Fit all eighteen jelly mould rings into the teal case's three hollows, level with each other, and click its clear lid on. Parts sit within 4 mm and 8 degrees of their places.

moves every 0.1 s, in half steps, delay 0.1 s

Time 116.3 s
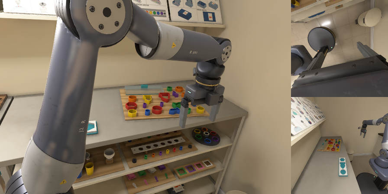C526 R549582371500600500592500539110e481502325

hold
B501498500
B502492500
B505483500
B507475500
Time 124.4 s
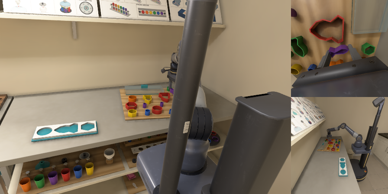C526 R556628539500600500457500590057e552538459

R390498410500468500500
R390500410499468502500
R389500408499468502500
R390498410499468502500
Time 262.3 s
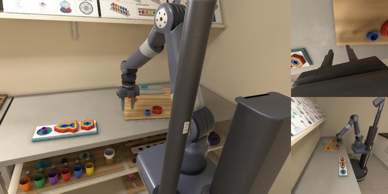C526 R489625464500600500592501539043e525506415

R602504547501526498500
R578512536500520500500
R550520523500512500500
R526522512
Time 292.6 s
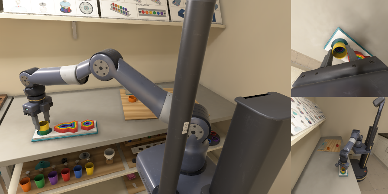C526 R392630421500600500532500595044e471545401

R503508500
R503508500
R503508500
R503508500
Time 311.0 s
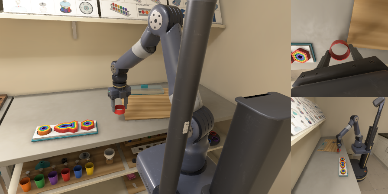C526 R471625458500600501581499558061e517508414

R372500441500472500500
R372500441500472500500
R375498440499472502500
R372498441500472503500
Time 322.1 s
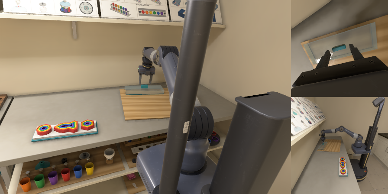C526 R509622555497598517598500519064e530549463

hold
hold
R500500497
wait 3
R500506500
R500514503
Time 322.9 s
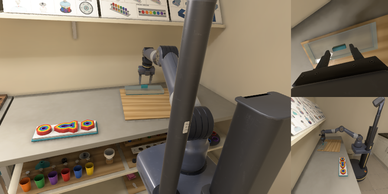C526 R509622554497598517598500519064e530549463

R499522502
R500524500502500501492
R501524498
R501522498
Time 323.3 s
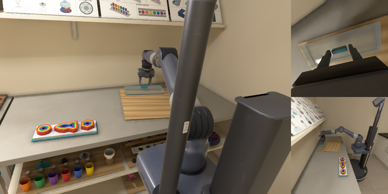C526 R509628555496598518598500519056e530551464

R501516498
R501508498500500500485
hold
hold
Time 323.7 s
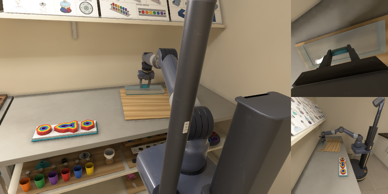C526 R509631555496598518598500519050e530552464

hold
R500496497
R496482492
R489464482500498500500
R473446460
R455438436
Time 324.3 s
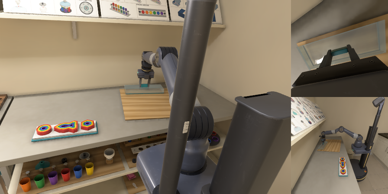C526 R508627553496598517598500520049e530549463

R438454413500498500500
R427476397
R422490391
R422496391500498500500
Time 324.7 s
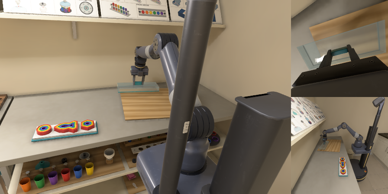C526 R495618536496598518598500521049e525532450

R422498388500496500500
R423498389
R424498392499498502500
R420498390499496502500
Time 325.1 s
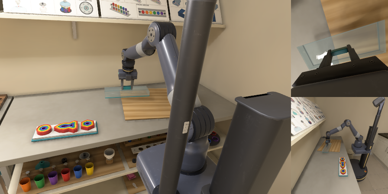C526 R478618512496598518597499522049e518521436

R422496391
R422498391
R422498391500498500500
R422498391500496500500
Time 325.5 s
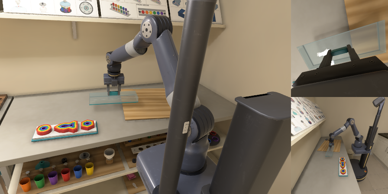C526 R460618489496598518597500524049e512516424

R423498389
R423498389499498502500
R424496392499496502500
R424496392
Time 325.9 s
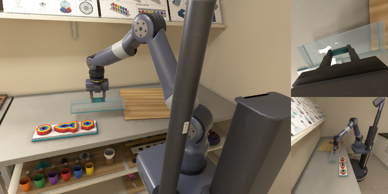C526 R443618465496598518597499526049e505515413

R424498395
R424498395500498500500
R431500403500496500500
R441504415
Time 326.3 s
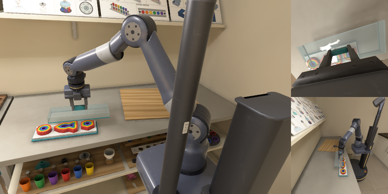C526 R425618442496598518596499527049e496517404

R461510443
R478512469
R492510487
R498508496
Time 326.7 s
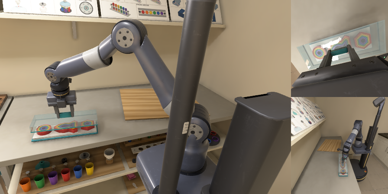C526 R416620428495598518596499529049e490520398

hold
hold
hold
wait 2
R504498501
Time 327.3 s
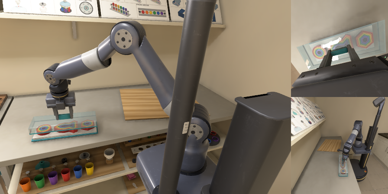C526 R415622428495598518596500529049e490521398

hold
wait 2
R503498500
R503502500502500501500
R504504498
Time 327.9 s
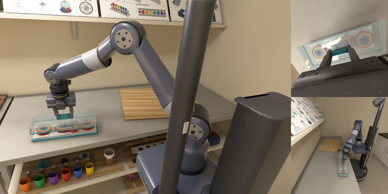C526 R415622428495598518596500529049e490521398

R504508498
R503508500
R502508501
R502508501
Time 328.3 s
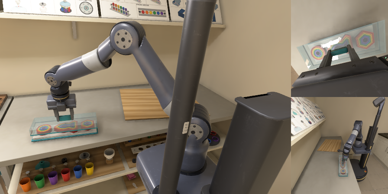C526 R416624428495598519596500529049e489521398

R503508500
R503508500
R503508500
R503510500
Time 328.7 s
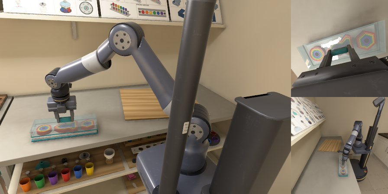C526 R416626428495598519596500529049e488522399

R503510500
R501508498
R501508498
R503506500
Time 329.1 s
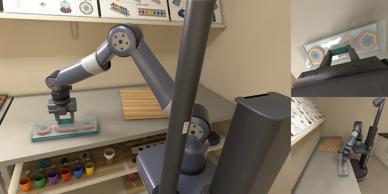C526 R416629428495598519596500529049e487523399

hold
hold
hold
R502500501
R502504501
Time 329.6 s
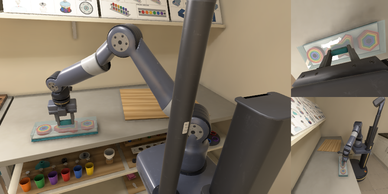C526 R416630428495598518596500529049e487524399

R502506501
R503508500
R503512500
R503514500
R503518500
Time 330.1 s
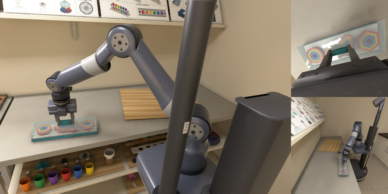C526 R416630428495598518596500529049e487524399

R502520501
R503522500
R503524500
R500498500
hold
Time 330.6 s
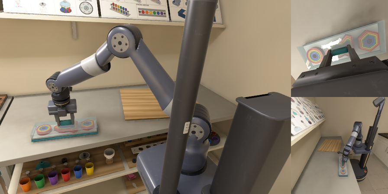C526 R416630428494598519596500529049e486524399

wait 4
R503498500
R503496500
hold
hold
R503494500
hold
R503492500
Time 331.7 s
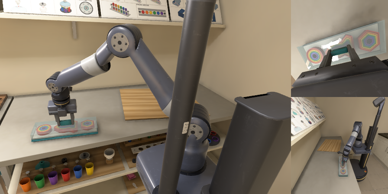C526 R416630428494598519596500529049e487524399

hold
hold
R503496500
hold
hold
hold
R503498500
hold
hold
hold
R503498500500500500516
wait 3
